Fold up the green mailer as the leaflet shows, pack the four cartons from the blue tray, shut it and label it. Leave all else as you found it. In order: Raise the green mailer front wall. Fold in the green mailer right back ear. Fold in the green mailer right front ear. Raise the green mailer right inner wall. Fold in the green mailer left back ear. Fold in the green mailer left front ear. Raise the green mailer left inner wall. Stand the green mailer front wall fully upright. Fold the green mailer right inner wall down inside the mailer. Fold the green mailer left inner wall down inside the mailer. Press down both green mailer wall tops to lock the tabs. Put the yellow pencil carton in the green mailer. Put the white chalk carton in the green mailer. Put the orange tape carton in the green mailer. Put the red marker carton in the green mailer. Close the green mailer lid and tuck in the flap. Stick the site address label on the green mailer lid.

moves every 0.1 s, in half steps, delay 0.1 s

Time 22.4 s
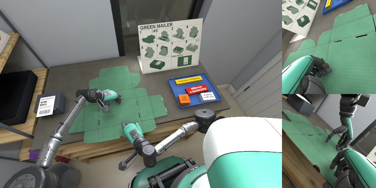C557 R487669300483594528451467581020t518522607i517571608m506544575r490540566l479539560e581648307 L462666336494600494431491428057t515490624i521418625m504416626r488415622l473413610e435603242

R491454528482500490500t499502499 Li500496500
R492458537486500492500 Li500495500m500501499
R491462543491500494500e491476517
R489472551 Lt500501500i500495500
R487482557500500500500t498504498
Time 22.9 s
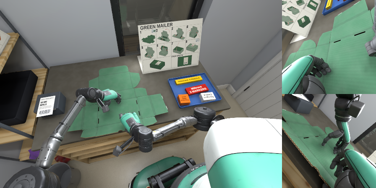C557 R485657307491598516448482584021t517521607i517571608m506544575r490540566l479539560e577642310 L462666336494600494431491428057t515489624i520417625m504416625r488415622l473413610e435603243

R487494559504500502500 Lt499502500i501495500
R487504559508500505500 Lt500501500i501496501
R489512556512500509500 Li502496501
R491516550516502511500t500504498
R492520545518502510500t500505498
